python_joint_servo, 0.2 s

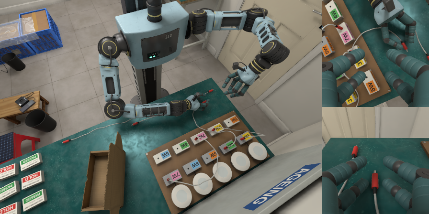R joints 44 23 -76 99 91 -30 43, 375 169 46, -3 93 -36, 100 3 0, 21, tips 19 -19 131, 19 18 130, -19 18 130, -19 -18 130. L joints 103 64 -89 104 121 -84 10, 451 196 231, -4 -46 -89, -85 48 -22, 28, tips 19 22 131, 19 -22 131, -19 -22 131, -19 22 131. Torso joints 642. Base. Camera 665 -276 816, -41 22 -88, 44 90 2
right.servo_j([0.768, 0.399, -1.325, 1.722, 1.594, -0.515, 0.742])
right.gripper.move(0.021)
right.move_thumb(0.019, -0.019, 0.131)
right.move_index(0.019, 0.018, 0.130)
right.move_middle(-0.019, 0.018, 0.130)
right.move_ring(-0.019, -0.018, 0.130)
left.servo_j([1.799, 1.115, -1.550, 1.807, 2.108, -1.471, 0.167])
left.gripper.move(0.028)
left.move_thumb(0.019, 0.022, 0.131)
left.move_index(0.019, -0.022, 0.131)
left.move_middle(-0.019, -0.022, 0.131)
left.move_ring(-0.019, 0.022, 0.131)
torso.move(0.642)
base.move(0.000, 0.000, 0.000)

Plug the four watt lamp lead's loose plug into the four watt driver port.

right.servo_j([0.733, 0.363, -1.333, 1.663, 1.600, -0.497, 0.683])
right.gripper.move(0.013)
right.move_thumb(0.019, -0.015, 0.131)
right.move_index(0.019, 0.014, 0.131)
right.move_middle(-0.019, 0.015, 0.131)
right.move_ring(-0.019, -0.015, 0.131)
left.servo_j([1.799, 1.115, -1.550, 1.808, 2.108, -1.470, 0.167])
